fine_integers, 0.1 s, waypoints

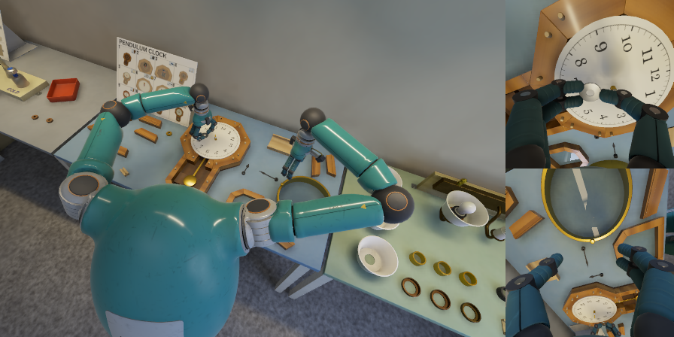R 352 -348 198, 0 0 -100, -85 53 0, 80, tips 0 -49 145, 12 48 146, -12 48 146. L 539 43 87, 0 1 -100, 77 -64 -1, 20, tips 0 21 130, 12 -16 130, -12 -16 130. Base. Camera -174 -200 907, 57 1 -82, 11 -99 7
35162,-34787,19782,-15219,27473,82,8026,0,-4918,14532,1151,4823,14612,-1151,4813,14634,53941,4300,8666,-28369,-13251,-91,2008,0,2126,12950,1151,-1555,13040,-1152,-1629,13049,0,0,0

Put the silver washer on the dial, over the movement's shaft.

35153,-34776,19790,-15213,27463,103,8019,0,-4965,14530,1152,4857,14611,-1152,4822,14638,55956,1030,8666,-28446,-13416,-28,596,0,1826,12802,1152,-1327,12937,-1151,-1414,12948,-15,1,1
